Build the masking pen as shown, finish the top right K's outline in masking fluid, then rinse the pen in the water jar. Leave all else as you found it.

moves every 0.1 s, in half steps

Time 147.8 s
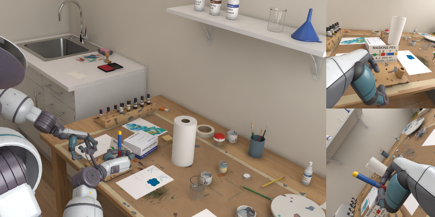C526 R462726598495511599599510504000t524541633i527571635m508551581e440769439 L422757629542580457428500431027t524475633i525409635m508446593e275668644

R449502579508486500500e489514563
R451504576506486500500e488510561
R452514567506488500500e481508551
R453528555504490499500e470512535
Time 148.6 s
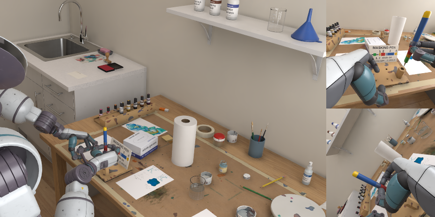C526 R446733618484505599598509516000t524541633i527571635m508551581e430774455 L422757629542580457428500431027t524475633i525409635m508446593e275668644

hold
R500500500
hold
R501506502502498499500
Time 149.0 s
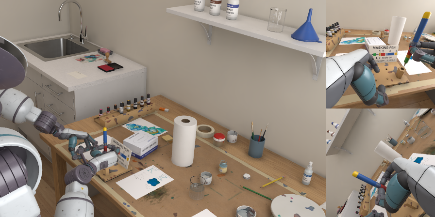C526 R446733618484505599598509516000t524541633i527571635m508551581e430774455 L422757629542580457428500431027t524475633i525409635m508446593e275668644

R501518502
R500528500502500501500
R500530500
R499526498e489502491
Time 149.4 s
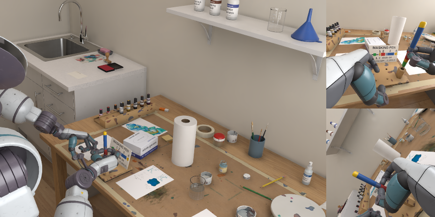C526 R446738618483504599598509516000t524541633i527571635m508551581e426775453 L422757629542580457428500431027t524475633i525409635m508446593e275668644

R499520498
R502518499
R500516500
R500514500
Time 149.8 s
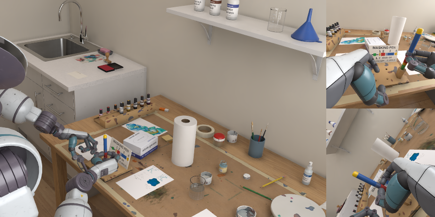C526 R446743618483504599598509516000t524541633i527571635m508551581e425775452 L422757629542580457428500431027t524475633i525409635m508446593e275668644

R500514500
R500512500
hold
hold
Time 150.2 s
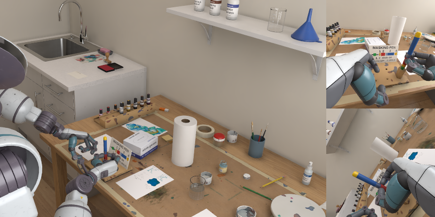C526 R446745618483504599598509516000t524541633i527571635m508551581e423776451 L422757629542580457428500431027t524475633i525409635m508446593e275668644

hold
R500506500
R500512500
R500514500e499500496
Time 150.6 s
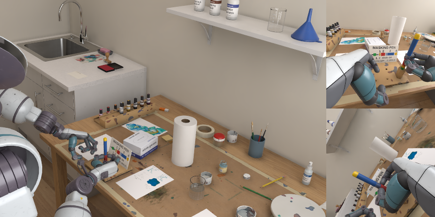C526 R446746618483504599598509516000t524541633i527571635m508551581e422776451 L422757629542580457428500431027t524475633i525409635m508446593e275668644

R500512500
R500508500
hold
hold
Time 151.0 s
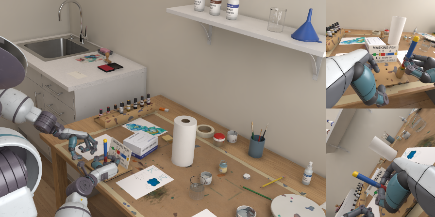C526 R446748618483504599598509516000t524541633i527571635m508551581e422776451 L422757629542580457428500431027t524475633i525409635m508446593e275668644

Rt501504498i501496498
Rt500501499i500499499
Rt500499500i500501500
hold
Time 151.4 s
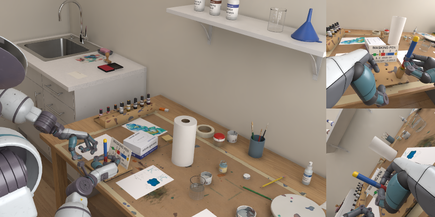C526 R446748618483504599598509516001t524539633i527572635m508551581e422776451 L422757629542580457428500431027t524475633i525409635m508446593e275668644

Rt500499500i500501500
Rt500499500i500501500
Rt500497500i499503500
Rt501493500i499509499m500501504
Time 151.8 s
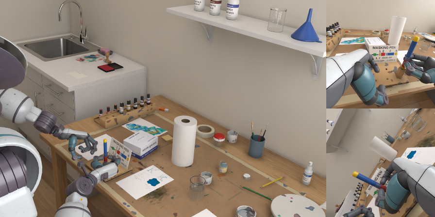C526 R446748618483504599598509516003t524538633i527574635m508551581e422776451 L422757629542580457428500431027t524475633i525409635m508446593e275668644

Rt500491500i498511499m501501507
Rt500490500i499512500m501502509
Rt500491502i499510501
Rt500495500i499506500m500503505
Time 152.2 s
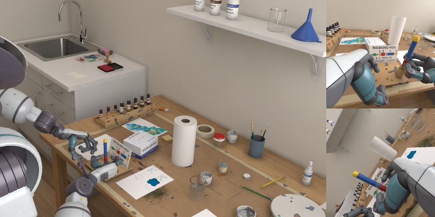C526 R446748618483504599598509516024t524526634i525589635m509553590e422776451 L422757629542580457428500431027t524475633i525409635m508446593e275668644

Rt500499500m500502503
hold
R501500496
R504500478
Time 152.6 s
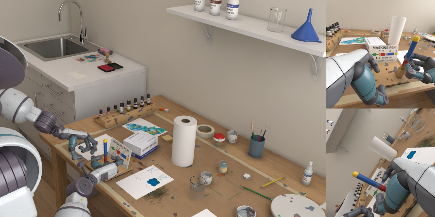C526 R446748617483504599598509516026t524526633i525590635m508554592e422776450 L422757629542580457428500431027t524475633i525409635m508446593e275668644

R508498456
R517494435e518490433
R526490422e527482420
R533490418e530478415
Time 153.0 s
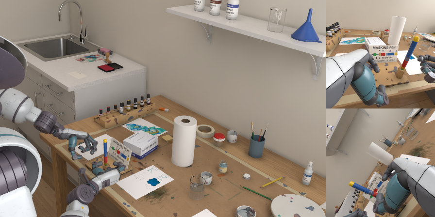C526 R450747602483504599598510516026t524526633i525590635m508554592e426774437 L422757629542580457428500431027t524475633i525409635m508446593e275668644

R534488422e527476420
R526492445e521480440
R515494471
R507498490
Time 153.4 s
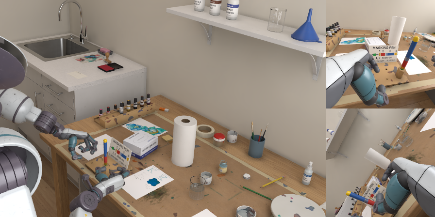C526 R455745592483504599598509516026t524526633i525590635m508554592e430769424 L422757629542580457428500431027t524475633i525409635m508446593e275668644

R501500498
hold
hold
hold
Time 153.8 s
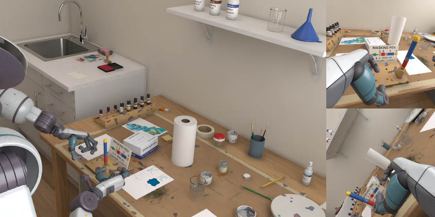C526 R455745592483504599598509516026t524526633i525590635m508554592e430769424 L422757629542580457428500431027t524475633i525409635m508446593e275668644

hold
hold
hold
hold
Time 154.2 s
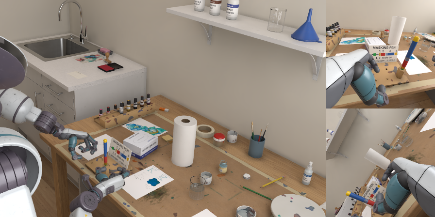C526 R455745592483504599598509516026t524526633i525590635m508554592e430769424 L422757629542580457428500431027t524475633i525409635m508446593e275668644

hold
hold
hold
hold
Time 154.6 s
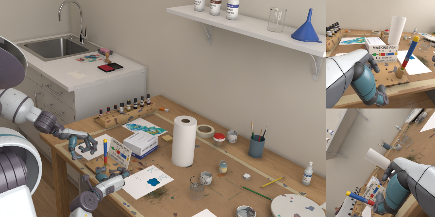C526 R455745592483504599598509516026t524526633i525590635m508554592e430769424 L422757629542580457428500431027t524475633i525409635m508446593e275668644

hold
hold
hold
hold
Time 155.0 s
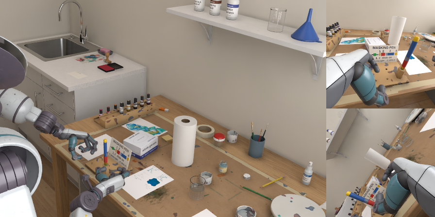C526 R455745592483504599598509516026t524526633i525590635m508554592e430769424 L422757629542580457428500431027t524475633i525409635m508446593e275668644

done
